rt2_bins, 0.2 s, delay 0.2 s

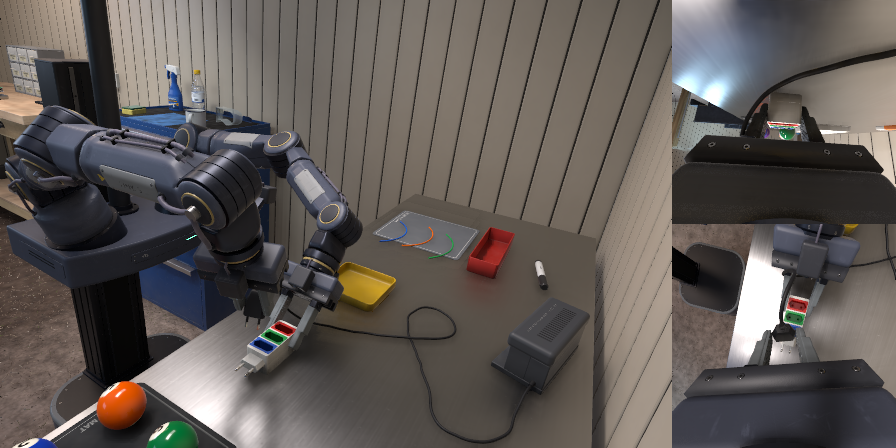R 646 -218 118, -12 37 -92, 95 32 0, 34. L 656 -157 25, 1 -74 -67, 100 1 0, 41. Camera 992 -607 473, -45 80 -39, 85 52 8

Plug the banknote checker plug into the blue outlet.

0 130 131 117 157 133 104 255 128 128 128 128 128 128 182
